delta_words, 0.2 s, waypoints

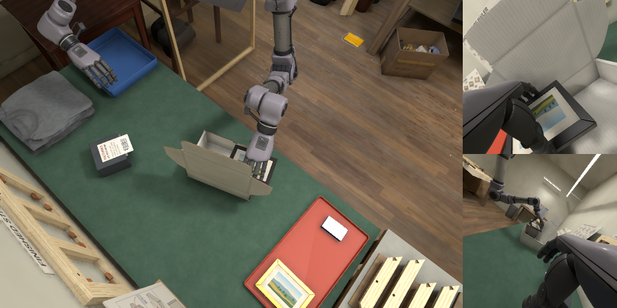R -439 864 722, 27 94 -21, 75 -34 -57, 75, tips 15 2 124, 25 92 125, 5 92 125, -15 92 122, -37 89 109. L 94 928 411, -4 99 -10, 37 11 92, 96, tips 17 9 124, 27 -117 117, 5 -117 119, -17 -118 115, -41 -106 100. Base. Camera 1047, 3 90 43, 100 -3 0

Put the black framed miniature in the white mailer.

R right 2 near 1 tipaway 0 close 1t499500500i500500500m500500500r500500500l500500500 L right 1 up 1 near 1 tipaway 0t501473505i499515505m500509502r499504501l500500500 B500458500
